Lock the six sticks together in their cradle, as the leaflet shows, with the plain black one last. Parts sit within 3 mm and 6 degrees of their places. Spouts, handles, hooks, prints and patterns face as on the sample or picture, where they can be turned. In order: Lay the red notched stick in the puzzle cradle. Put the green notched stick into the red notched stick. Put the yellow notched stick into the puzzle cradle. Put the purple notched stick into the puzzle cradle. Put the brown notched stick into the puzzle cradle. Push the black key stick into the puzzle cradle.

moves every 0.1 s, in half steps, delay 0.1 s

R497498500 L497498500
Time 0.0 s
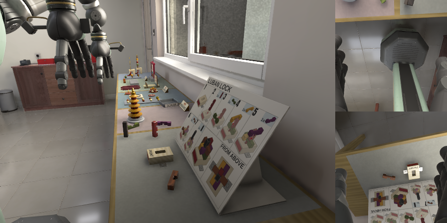C519 R444514377500600499490501600126t500425645i523574647m500574647r477574647e412418314 L436528464500600500509500400126t500576645i523426647m500426647r477426647e398429523

Li500498499r500498499
Li500490495r500490495
Li500486493r500486493
Li500480489r500480489
Li500484491r500484491
Li500487491r500487491
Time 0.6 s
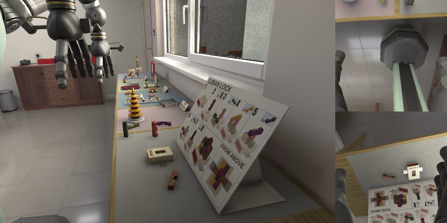C519 R444514378500600499490501600126t500425645i523574647m500574647r477574647e412418314 L436528464500600500509500400126t500576645i523410638m500426647r477410638e398429523

Li500491492r500491492
hold
hold
B503498500
Li500499500r500499500 B511494500
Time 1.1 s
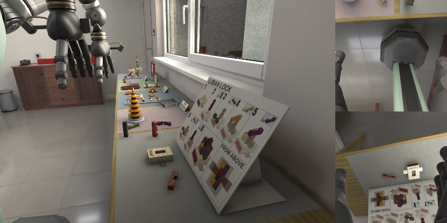C519 R444514378500600499490501600126t500425645i523574647m500574647r477574647e412418314 L436528464500600500509500400126t500576645i523398629m500426647r477398629e398429523

B522489499
B533483499
B541478499
B546476498
B549475498
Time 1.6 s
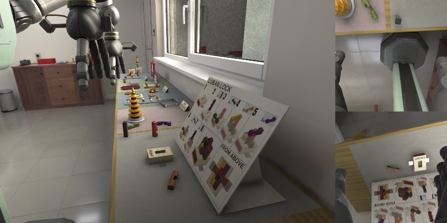C519 R461514371500600499491501600126t500425645i523574647m500574647r477574647e426419308 L453528457500600500509500400126t500576645i523397629m500426647r477397629e412430517

B548475498
B545476499
B539479499
B532483499
L496498501 B522488499
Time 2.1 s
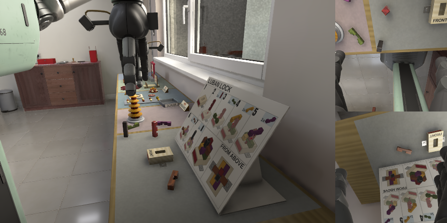C519 R486514359499600499491501600126t500425645i523574647m500574647r477574647e451418297 L479528446500600500509500400126t500576645i523398629m500426647r477398629e439429506

B511495499
hold
hold
hold
hold
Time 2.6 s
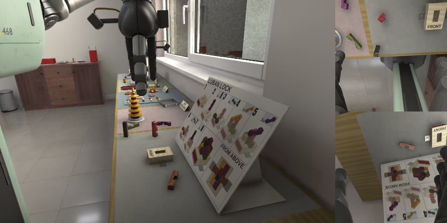C519 R489513357500600499491501600126t500425645i523574647m500574647r477574647e457418294 L482527444500600500508500400126t500576645i523398629m500426647r477398629e445429503

hold
hold
hold
hold
hold
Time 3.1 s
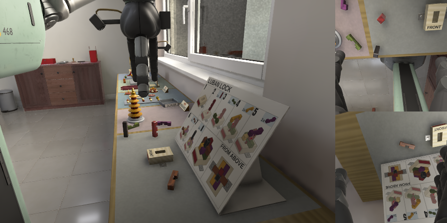C519 R490514357499600499491501600126t500425645i523574647m500574647r477574647e457418294 L483528444500600500508500400126t500576645i523398629m500426647r477398629e445430503

R496496499 L499502501500498500500
R493486490 L501516504500492500500t500496500m500504500
R486472477 L501534507500484500500t500493500m500507500
R472464460 L503550511500472500500t500490500m500510500
R459464445 L503562514500460500500t500489500m500511500
